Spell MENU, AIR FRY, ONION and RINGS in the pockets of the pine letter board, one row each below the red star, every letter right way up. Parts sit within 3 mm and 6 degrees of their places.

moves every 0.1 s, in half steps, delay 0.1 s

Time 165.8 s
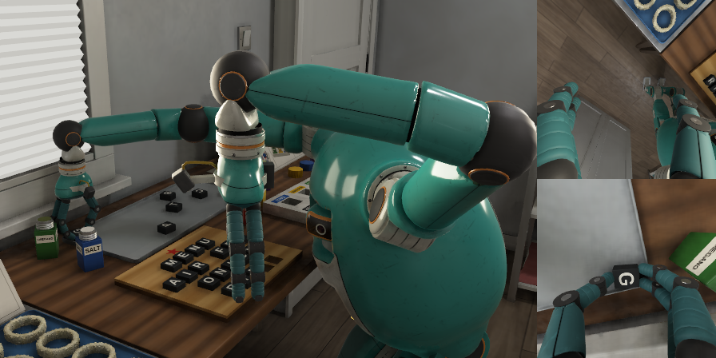C519 R388645571500600500433500425032t500475645i512524646m488524646e455586604 L493587420500600500483500599126t500575645i512426647m488426647e565543409

R500470500
R500442500i500491498
R501422498
R511422494500502500500
R526440484500506500500
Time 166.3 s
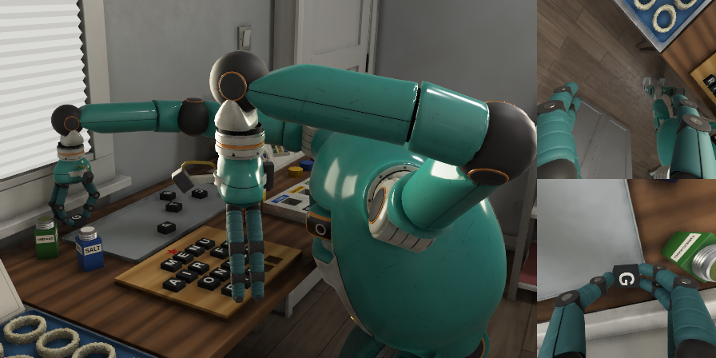C519 R388633571500600500433500425031t500476645i512524646m488524646e455581603 L493587420500600500483500599126t500575645i512426647m488426647e565543409

R554458468500514500500e513470538
R581474453500522500500
R601484441500528500500
R610490434499534497500
R614496431499538497500
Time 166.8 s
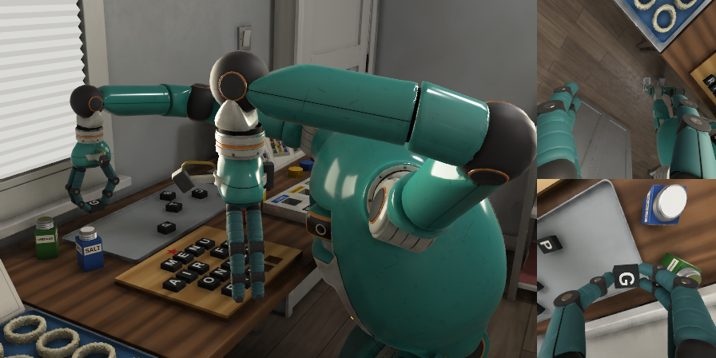C519 R405623561499600501423499436031t500476645i512524646m488524646e459574612 L493587420500600500483500599126t500575645i512426647m488426647e565543409

R614504431499540497500e504488506
R614510431499542497500
R613514433499544497500
R614514431498544499500
R614516430498546499500
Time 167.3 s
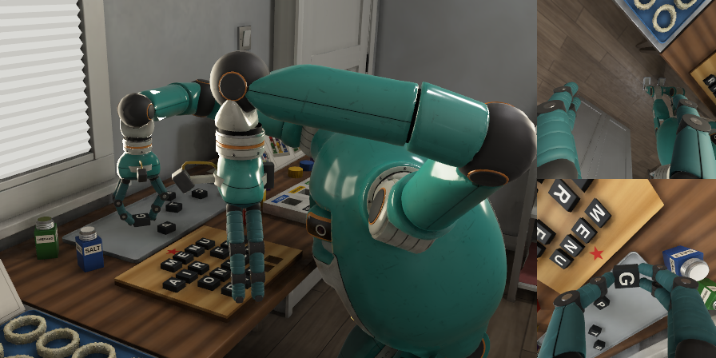C519 R436624543499600501405500469031t500476645i512524646m488524646e459572613 L493587420500600500483500599126t500575645i512426647m488426647e565543409

R614514431499546497500e490490451
R614514431499544497500e490484438
R613516433499540497500
R613518433499538497500
R607512437498534499500
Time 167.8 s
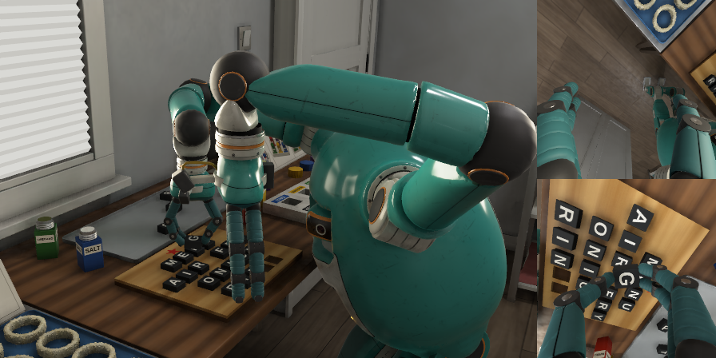C519 R467629525500600501400500509031t500476645i512524646m488524646e456570598 L493587420500600500483500599126t500575645i512426647m488426647e565543409

R604514440498530499500
R581516453499522497500
R556518467501516498500
R529518481
R509518493
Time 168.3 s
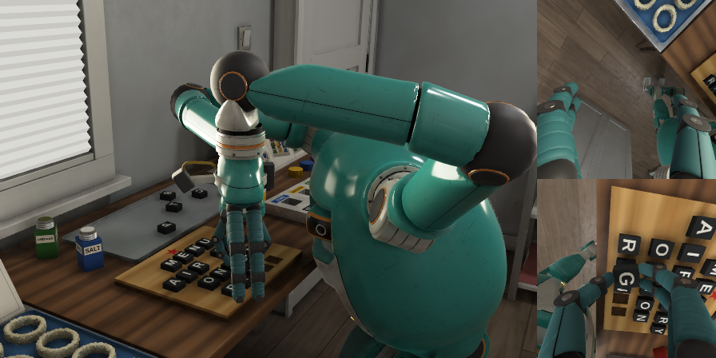C519 R490633511500600501406500533031t500476645i512524646m488524646e457569577 L493587420500600499483500599126t500575645i512426647m488426647e565543409

R500512500498500499500
hold
hold
hold
B498499495
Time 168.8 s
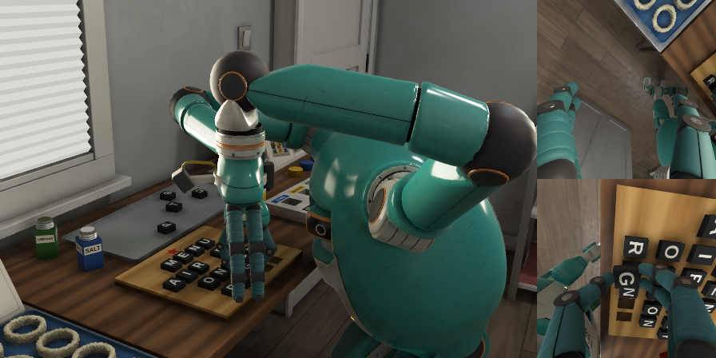C519 R492635510500600500406500534031t500476645i512524646m488524646e457570575 L493587420500600500483500599126t500575645i512426647m488426647e565543409

B491497481
B482494463
B476492450
B476492449
B480493458
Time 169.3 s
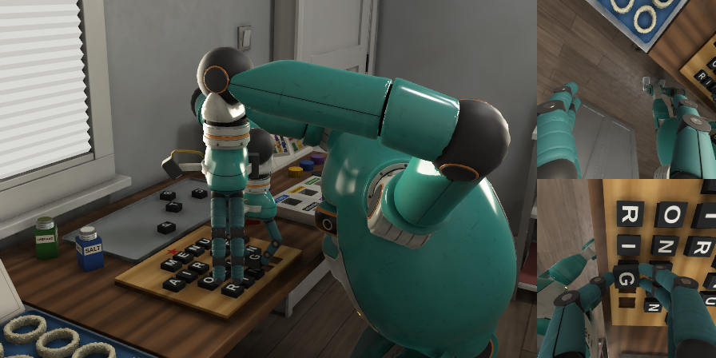C519 R495635520500600500410500543031t500476645i512524646m488524646e467570589 L488587431500600500492500600126t500575645i512426647m488426647e559543413

B489496475
hold
hold
hold
hold
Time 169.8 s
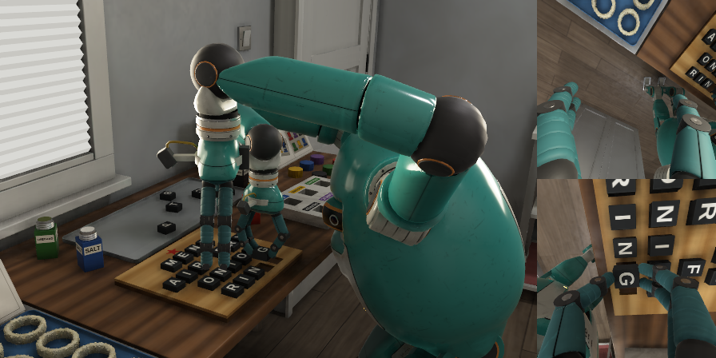C519 R499635529500600500413500550031t500476645i512524646m488524646e477570600 L485587440500600500501500600126t500575645i512426647m488426647e554543417

hold
hold
hold
R497510501
R499518504
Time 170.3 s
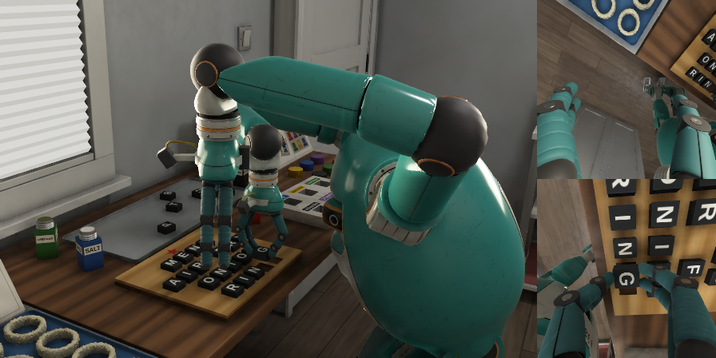C519 R499635529500600500413500550031t500476645i512524646m488524646e477570600 L485587440500600500501500600126t500575645i512426647m488426647e554543416

R499518502500502500500
R500512500
R500506500
R500504500
hold
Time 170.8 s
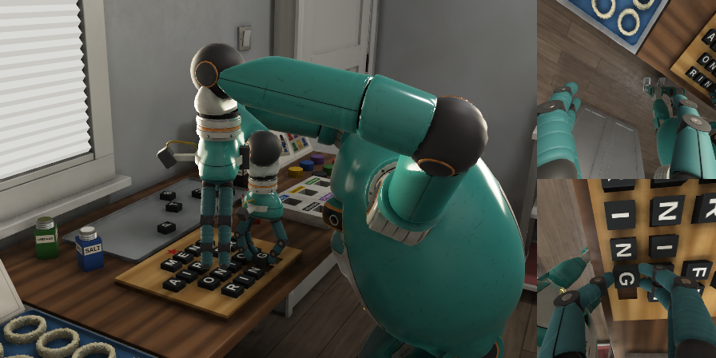C519 R499639530500600500414500551031t500476645i512524646m488524646e477572600 L485587440500600500501500600126t500575645i512426647m488426647e554543416

hold
hold
R504506501
R505510504500502500500
R507514505
R504516506
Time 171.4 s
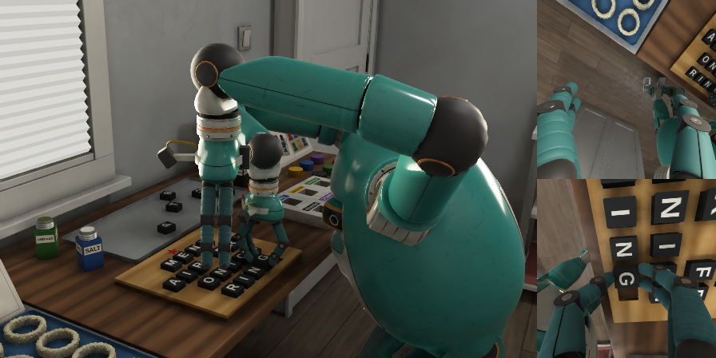C519 R500640530500600500414500551031t500476645i512524646m488524646e476573600 L485587440500600500501500600126t500575645i512426647m488426647e554543416

R503514503
R500510500t500507498i500493498m500493498
Rt500502499i500498499m500498499
Rt500499500i500501500m500501500
R500500500t500498500i500503500m500503500
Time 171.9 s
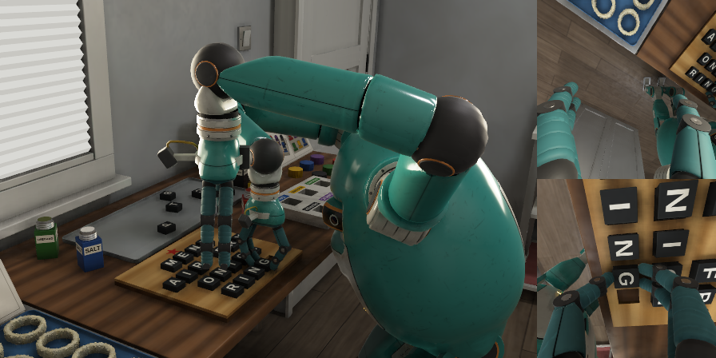C519 R500643531500600500414500551032t500474645i512524646m488524646e476575600 L485587440500600500501500600126t500575645i512426647m488426647e554543416

R500498500t500497500i500504500m500504500
hold
Ri500503500m500503500
hold
Ri500503501m500503501
R498498499
R498484499
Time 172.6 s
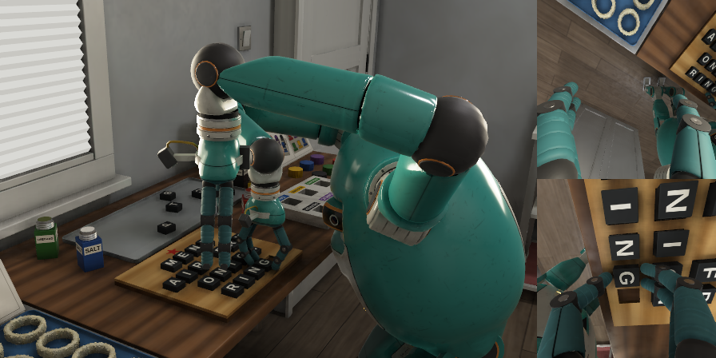C519 R500643531500600500414500551039t500471645i512527646m488528646e476575600 L485587440500600500501500600126t500575645i512426647m488426647e554543416

R499470504
R497462514500498500500m500499500
R494462532500494500500t500499500i500500499
R485464565500488500500
R476468598500484500500
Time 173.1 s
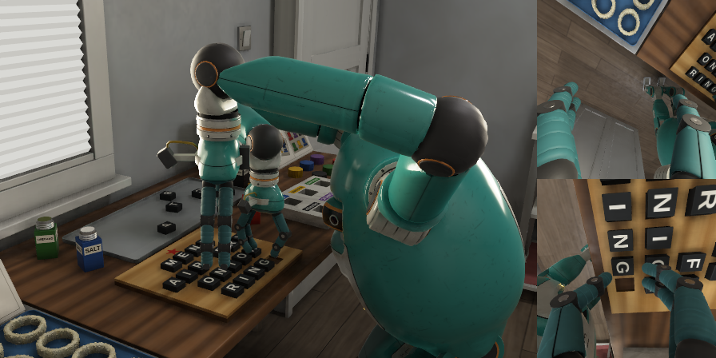C519 R499635534500600500413500550041t500471645i512529647m488529647e477571604 L485587440500600500501500600126t500575645i512426647m488426647e554543416

R472470623501478498500
R471470633501472498500e554488645
R468468634502470501500
R468468634502468501500
R470470634502466501500
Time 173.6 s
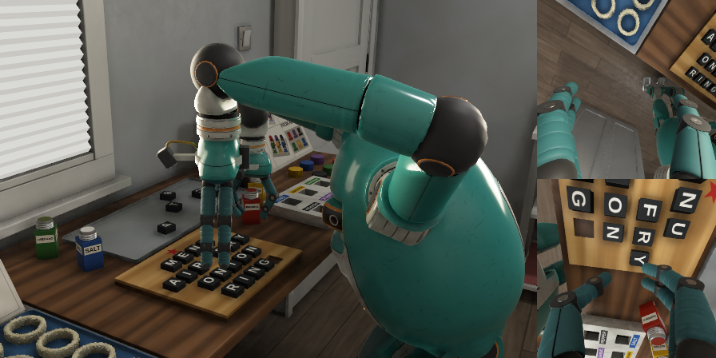C519 R492626566500600499405500530041t500470645i512529646m488529647e489568640 L485587440500600500501500600126t500575645i512426647m488426647e554543416

R470474634502464501500
R467484636502464501500
R466494637503464499500
R469500636503464499500
R469504636502464501500
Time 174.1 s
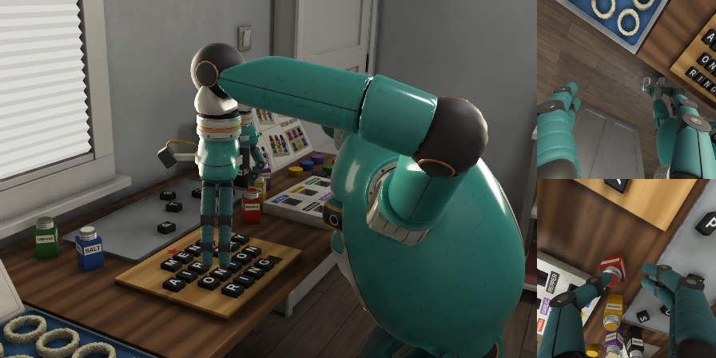C519 R484621603500600499400500498041t500470645i512529646m488529647e518568668 L485587440499600500501500600126t500575645i512426647m488426647e554543416

R468510638502466501500
R470518634502468501500
R472538624502474501500
R475558611502478501500
R481566581502484501500
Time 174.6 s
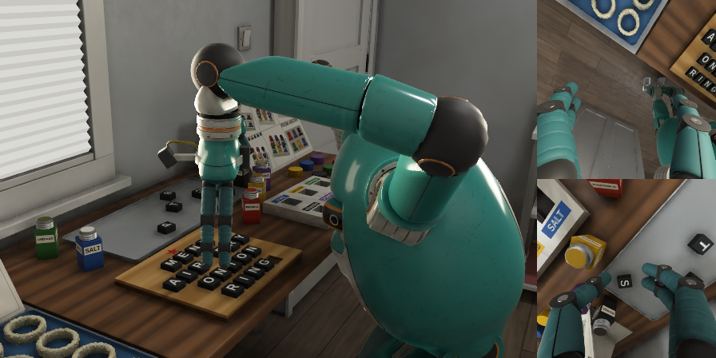C519 R476625639501600499405500469041t500470645i512529646m488529647e540567676 L485587440500600500501500600126t500575645i512426647m488426647e554543416

R488560551502490501500
R495546524
R498530506
R499514497
hold
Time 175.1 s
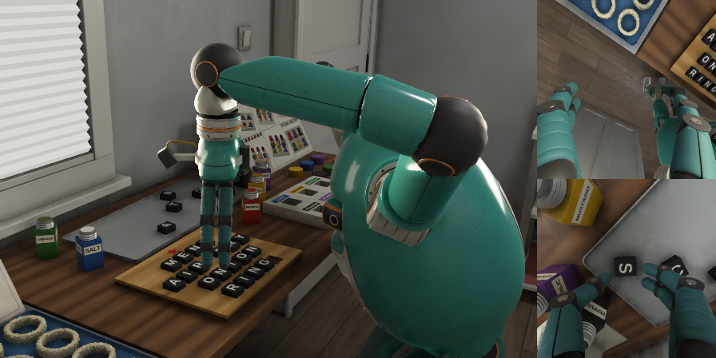C519 R473639651501600500408501461041t500470645i512529646m488529647e541568676 L485587440500600500501500600126t500575645i512426647m488426647e554543416

hold
R500500500
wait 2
R503506497
R507514494499502502500
R506520496
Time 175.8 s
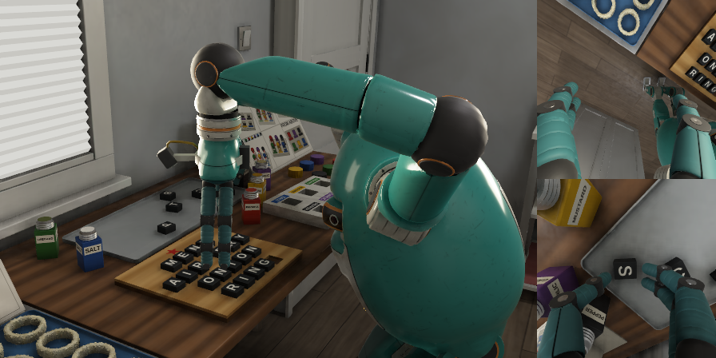C519 R473641651500600500408500461041t500470645i512529646m488529647e541568677 L485587440500600500501500600126t500575645i512426647m488426647e554543416

R503520499t500502500i500497500m500498499
R500518500t500503499i500499500m500497499
R500514500t500503500i500498501m500496500
Rt500504500i500496500m500496500
Ri500496500m500496500
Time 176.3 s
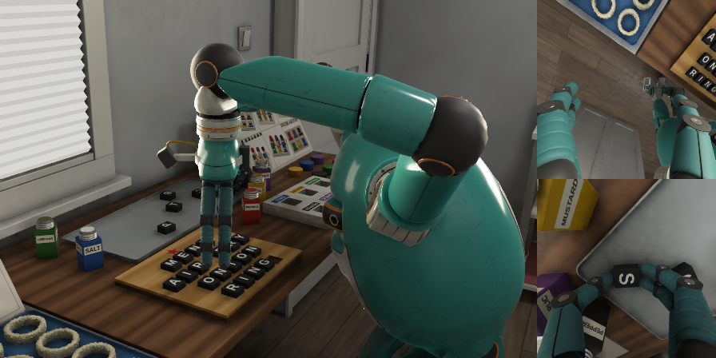C519 R474645651500600500407500462037t500473645i512528646m488526646e541569677 L485587440500600500501500600126t500575645i512426647m488426647e554543416

Rt500504500i500495500m500495500
Rt500499500i500495500m500501500
Rt500503500i500499500m500498500
Rt500507498i500496499m500495499
Rt500512497i500494498m500492498
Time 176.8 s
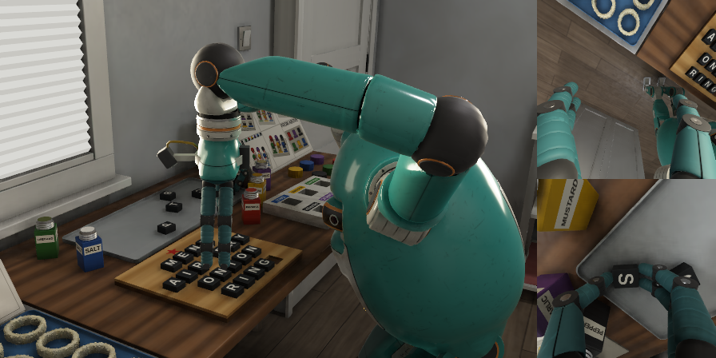C519 R474645651500600500407500462034t500474646i512524647m488524647e541569677 L485587440500600500501500600126t500575645i512426647m488426647e554543416

R500498500i500493498
R500486500t500512497i500491498m500491498
R501468498
R502450490501502498500
R505436476501504498500i500491497m500490497
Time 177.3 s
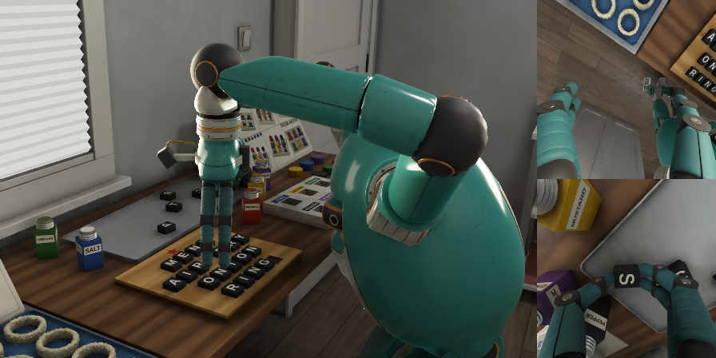C519 R474640650500600500407500462031t500476645i512524647m488524647e542568677 L485587440500600500501500600126t500575645i512426647m488426647e554543416

R512424449500508500500
R521420422500514500500
R528438397500520500500
R533460380498526499500e451500487
R535480370498530499500e436500483
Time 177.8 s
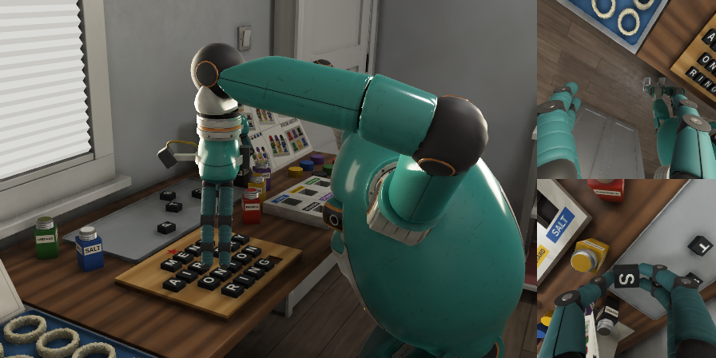C519 R479622631499600501403500475031t500476646i512524646m488524647e540566676 L485587440500600500501500600126t500575645i512426647m488426647e554543416

R534494367498534499500e418502474
R536502368499536497500
R537502366499538497500
R537506366498538499500
R537512366498538499500e386498413
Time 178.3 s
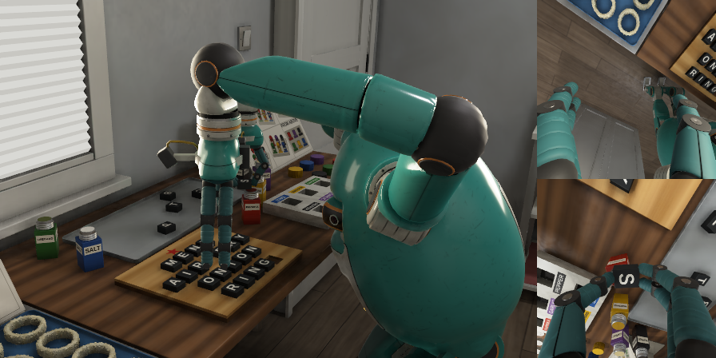C519 R489621595500600501400500507031t500476646i512524646m488524647e515567666 L485587440500600499501501600126t500575645i512426647m488426647e554543416

R535520370498536499500e392496394
R536528368498536499500e398500379
R534532372498534499500e412502370
R536532372498532499500e428502361
R534530378498526499500
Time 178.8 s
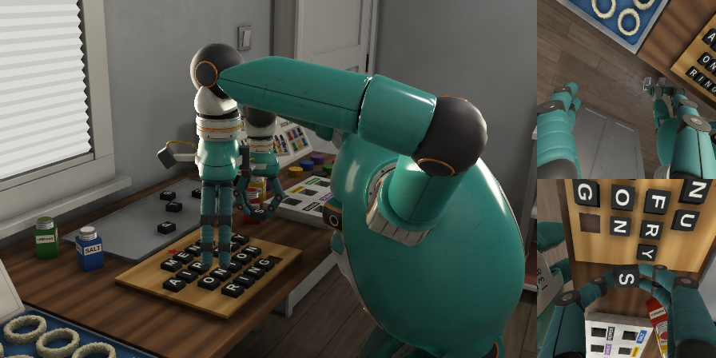C519 R498628559500600501407500538031t500476646i512524646m488524647e487567635 L485587440500600499501501600126t500575645i512426647m488426647e554543417

R530530393498520499500
R522534425497514501500
R511536457497508501500
R505530483498504499500
R501522496
